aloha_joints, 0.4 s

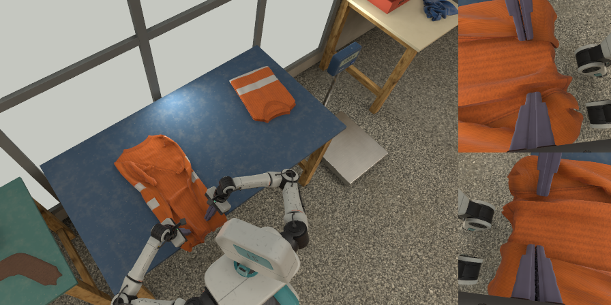R joints 62 39 -65 115 -97 81 -22, 399 -46 27, -1 44 -90, 100 2 0, 2. L joints 59 44 -62 117 -97 80 -24, 398 72 21, 1 -44 -90, -100 -1 0, 0. Torso joints 273. Base. Camera -91 250 1684, 38 -32 -87, -60 -80 3
[1.033, 0.771, -1.084, 2.041, -1.688, 1.395, -0.412, 0.00, 1.090, 0.686, -1.129, 2.002, -1.692, 1.407, -0.386, 0.01, 0.273, 0.000, 0.000, 0.000]

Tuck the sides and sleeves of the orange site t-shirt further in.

[1.025, 0.808, -1.071, 2.042, -1.669, 1.393, -0.447, 0.00, 1.087, 0.684, -1.131, 2.001, -1.695, 1.405, -0.387, 0.00, 0.273, 0.000, 0.000, 0.000]
